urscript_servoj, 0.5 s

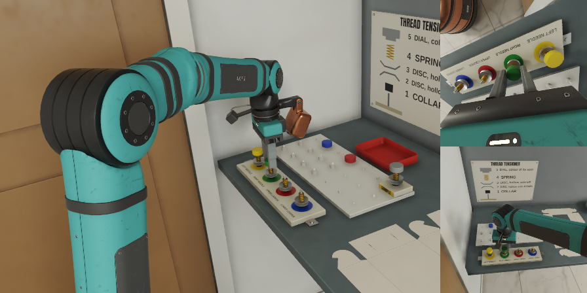R joints -45 9 99 0 72 52, 543 476 66, 0 0 -100, 12 99 0, 29. Camera 163 -444 600, 24 87 -43, 94 -32 -14
servoj([-0.7791, 0.1598, 1.7260, -0.0010, 1.2551, 0.9015])
rq_move(188)

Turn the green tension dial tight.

servoj([-0.7779, 0.1602, 1.7268, 0.0019, 1.2530, 2.1469])
rq_move(202)
